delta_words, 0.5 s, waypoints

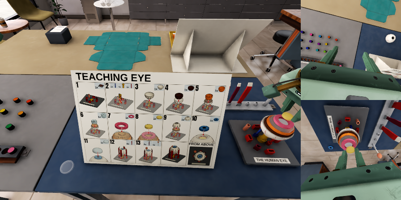R 396 317 239, 35 93 8, -23 0 97, 24. L -424 148 353, 0 91 42, 100 2 -3, 77. Base. Camera 487, 0 74 67, 100 0 0

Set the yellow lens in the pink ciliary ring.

R right 1 down 6 near 3 tipaway 0 close 4 L away 1 B500500500
